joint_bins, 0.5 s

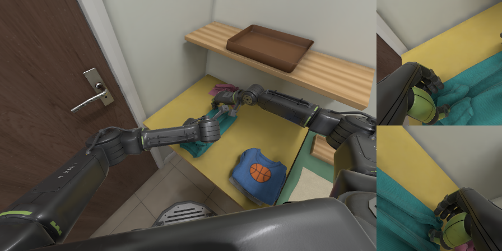R joints 58 53 -75 87 68 -35 -8, 574 -246 53, 19 -4 -98, 74 66 12, 28, tips 15 26 124, 21 69 126, 4 69 125, -12 68 122, -28 71 110. L joints 60 -2 -88 90 23 -104 129, 443 -104 60, 14 -24 -96, -79 -61 4, 30, tips 15 -24 124, 21 -70 125, 4 -69 125, -12 -70 122, -28 -72 110. Torso joints 384. Base. Head -8 54. Camera 96 -13 604, 58 -9 -81, -15 -99 0

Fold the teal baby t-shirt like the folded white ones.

127 131 129 132 124 131 131 75 128 128 128 128 128 128 128 128 128 128 128 128 128 128 128 132 128 127 130 132 127 129 81 128 128 128 128 128 128 128 128 128 128 128 128 128 128 128 128 128 128 128 128 128
